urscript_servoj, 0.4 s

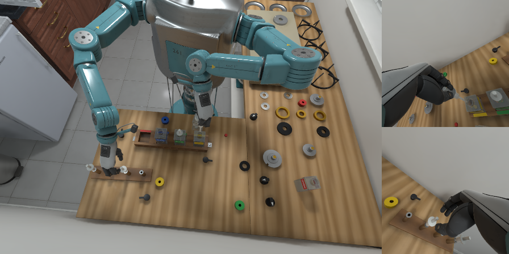R joints 101 16 -107 63 72 -52 52, 673 -91 166, 0 0 -100, 99 12 0, 30, tips 15 25 124, 24 69 125, 7 69 125. L joints 120 35 -103 128 76 -102 125, 430 168 261, 0 0 -100, -80 -60 0, 0, tips 15 -37 124, 25 -52 126, 7 -52 126. Torso joints 320. Base. Camera 750 233 893, -40 -14 -90, -33 94 1
servoj([1.7595, 0.2717, -1.8598, 1.1003, 1.2515, -0.8995, 0.9069]) # right
rq_move(176) # right
set_thumb([0.015, 0.025, 0.124]) # right
set_index([0.024, 0.069, 0.125]) # right
set_middle([0.007, 0.069, 0.125]) # right
servoj([2.0992, 0.6178, -1.7913, 2.2352, 1.3306, -1.7750, 2.1899]) # left
rq_move(254) # left
set_thumb([0.015, -0.037, 0.124]) # left
set_index([0.025, -0.052, 0.126]) # left
set_middle([0.007, -0.052, 0.126]) # left
set_torso([0.320])
set_base([0.000, 0.000, 0.0000])

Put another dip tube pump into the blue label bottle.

servoj([1.7511, 0.2650, -1.8593, 1.0851, 1.2516, -0.8941, 0.9001]) # right
rq_move(177) # right
set_thumb([0.015, 0.024, 0.124]) # right
servoj([2.0978, 0.6157, -1.7910, 2.2313, 1.3316, -1.7761, 2.1870]) # left
rq_move(255) # left
set_thumb([0.016, -0.045, 0.122]) # left
set_index([0.023, -0.048, 0.124]) # left
set_middle([0.006, -0.048, 0.124]) # left
